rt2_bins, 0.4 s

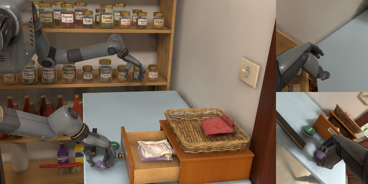R 374 -255 22, 4 0 -100, 98 19 4, 32, tips 17 23 123, 26 71 124, 6 72 124, -15 71 121. L 586 343 126, 0 -1 -100, -99 -12 0, 62, tips 17 -7 123, 27 -86 124, 6 -86 125, -16 -86 121. Base. Camera 342 -1144 630, 17 92 -36, 99 -16 4

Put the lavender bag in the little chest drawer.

0 128 128 128 128 128 128 215 128 133 127 128 128 128 128 128 128 128 126 128 128 128 128 128 128 128 90 128 128 128 128 128 128 128 128 128 128 128 128 128 128 128
